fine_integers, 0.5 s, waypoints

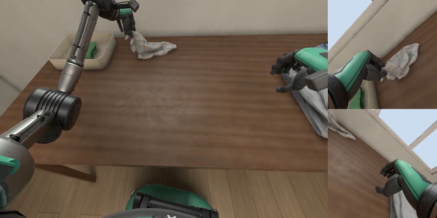R 497 -232 955, 34 6 -94, 92 17 34, 40, tips 15 20 124, 21 74 126, 4 74 125, -13 75 121, -28 77 109. L 728 293 937, 23 0 -97, -97 0 -23, 0, tips 15 -38 125, 21 -55 126, 4 -51 127, -13 -47 121, -28 -49 110. Base. Head 12 45. Camera 156 17 1231, 55 15 -82, 20 -98 -4
49676,-23195,95479,18540,22210,3930,3975,1518,1952,12395,2069,7412,12563,428,7443,12492,-1259,7459,12139,-2773,7687,10899,72806,29294,93654,-21060,20950,-2378,0,1485,-3835,12504,2102,-5458,12552,412,-5060,12674,-1259,-4678,12140,-2799,-4888,10957,0,0,0,2081,7861

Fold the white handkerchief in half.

49686,-23201,95462,18543,22209,3929,4009,1518,1918,12475,2066,7409,12565,420,7497,12517,-1257,7463,12135,-2768,7702,10898,70104,24565,100273,-20154,21224,-3018,0,1658,-5635,11840,2028,-4608,12235,419,-4449,12369,-1253,-4697,12108,-2789,-4971,10955,1,0,1,2078,7863
